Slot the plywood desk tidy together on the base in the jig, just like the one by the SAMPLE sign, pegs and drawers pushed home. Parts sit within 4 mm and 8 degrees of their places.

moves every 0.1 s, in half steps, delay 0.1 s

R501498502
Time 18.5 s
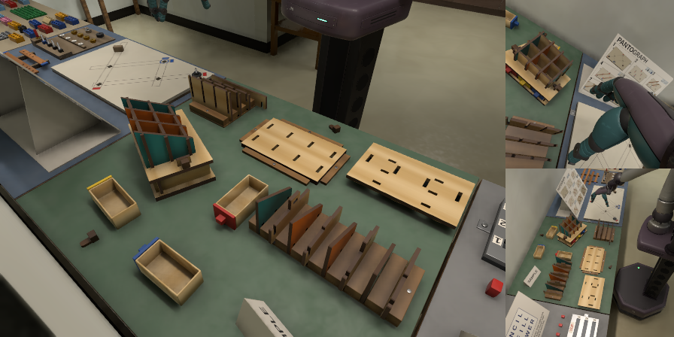C544 R458559441500600500421500439096t515488623i521606624m504606625r487607622l472604602e532453504

B500504503
B500515509
B500529518
B499542526
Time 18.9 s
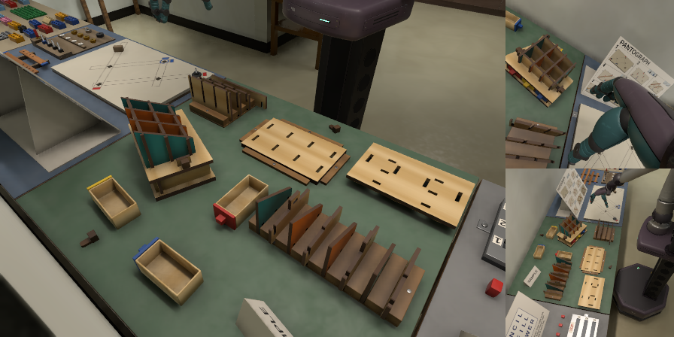C544 R461559437500600500422500437096t515488623i521606624m504606625r487607622l472604602e534453502

B498553532
R504500500 B498560536
B498562538
B498559537
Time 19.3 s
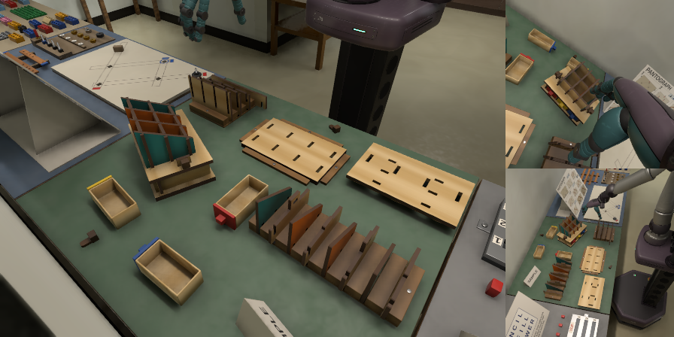C544 R484559409500600500429500430096t515488623i521606624m504606625r487607622l472604602e548453483

B498554534
B498546528
B499534521
B500520512
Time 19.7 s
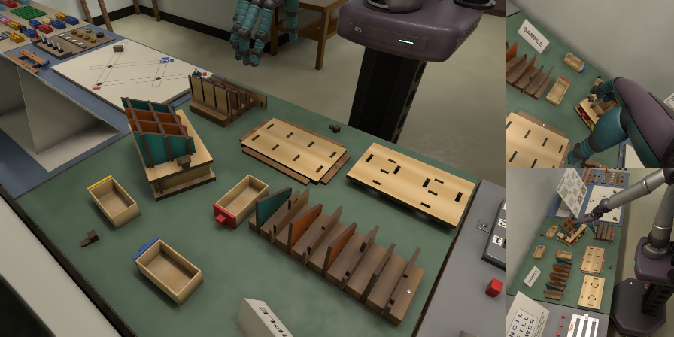C544 R509559386500600500435500424096t515488623i521606624m504606625r487607622l472604602e566453465

hold
hold
hold
hold
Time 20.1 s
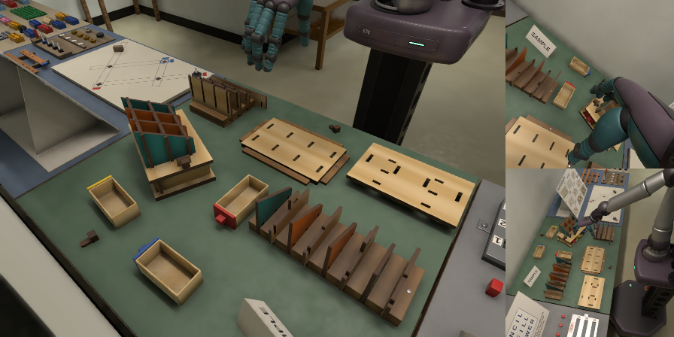C544 R511559383500600500436500423096t515488623i521606624m504606625r487607622l472604602e570453461

hold
hold
hold
hold
hold
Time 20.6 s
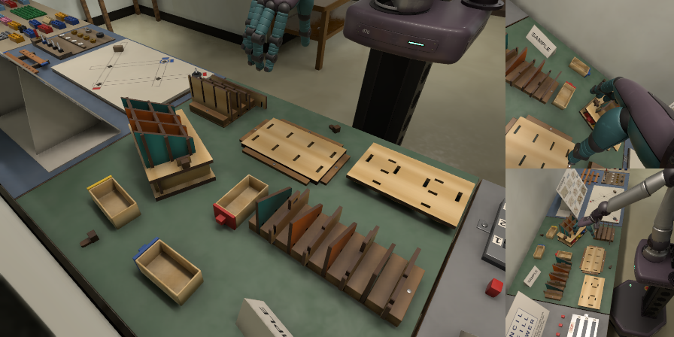C544 R512559383500600500436500423096t515488623i521606624m504606625r487607622l472604602e570453461

Ri501500500r500495501
Rm501500500r500472499l501485506
Ri502500500m502500500r501440477l505454502
Rr502442452l507437477
Rr505467448l506453454
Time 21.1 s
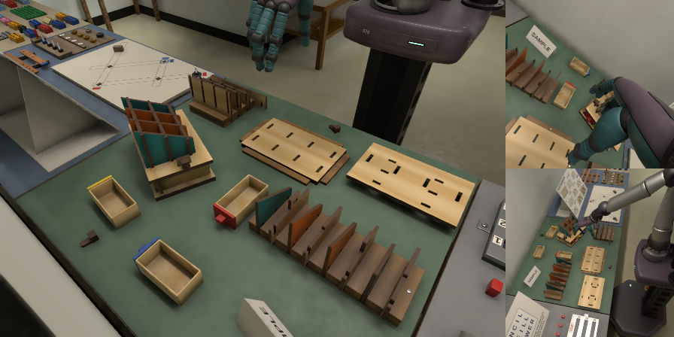C544 R512559383500600500436500423096t515488623i523605624m505606625r485558611l473571608e570453461

Rr503492468l504482458
Rr500499492
Rr500500498l501500496
R500500500500498500500t500509501i501488501m500491500r499501498l501500497
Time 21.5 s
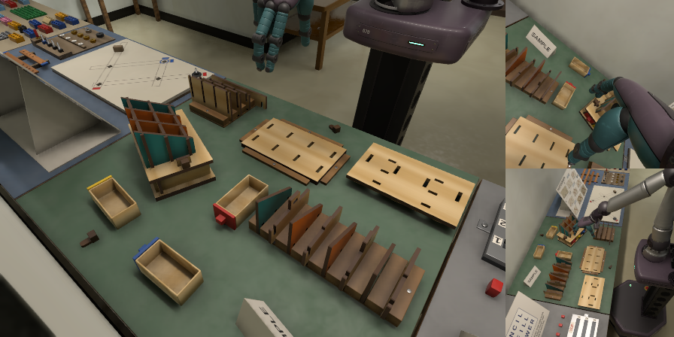C544 R512559383500600500436500423096t515488623i523606624m506606625r491539569l478539562e570453461

R501502497500496500500t500512501i501485501m500488500
R502504495500492500500t500513501i500487500m500488500l500501498
R502508490500486500500t500512500i500489500m500488500
R501510486500480500500t500513500i500488500m500488500
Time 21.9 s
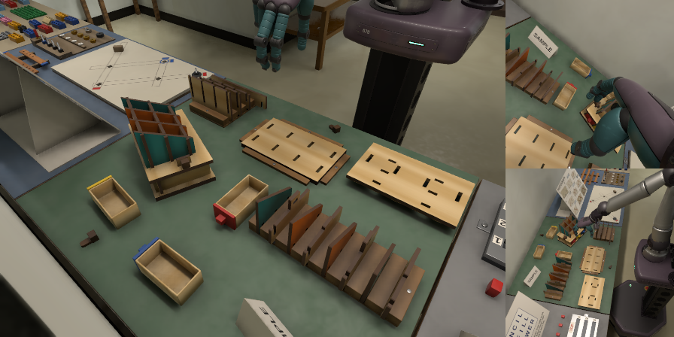C544 R512560382500600500438500421076t515501624i524590625m506594625r490540566l479539560e569453461

R502514478500476500500t500512500i500488500m500488500
R502518474498470501500t500512500i500488500m500488500
R502522470498464501500t500511500i500488500m501488500
R502526465498460501500t500509500i500488500m501488500
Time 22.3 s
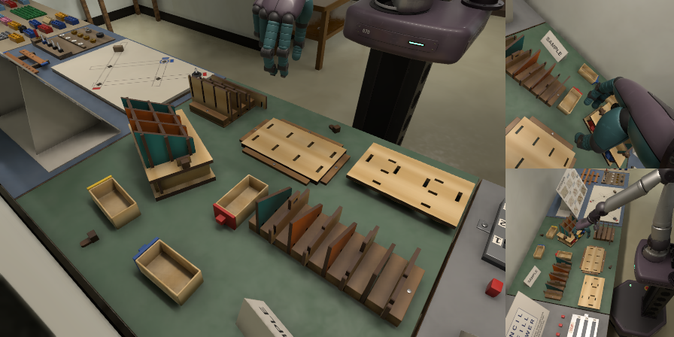C544 R512562379500600500450500413046t515516624i524575625m506578625r490540566l479539560e561455463

R503528462500458500500t500509500i500488500m500488500
R504530460500456500500t500510500i500494500m500488500
R504530460500454500500t500510500i500495500m500494500
R505530461499454498500t500504500m500496500
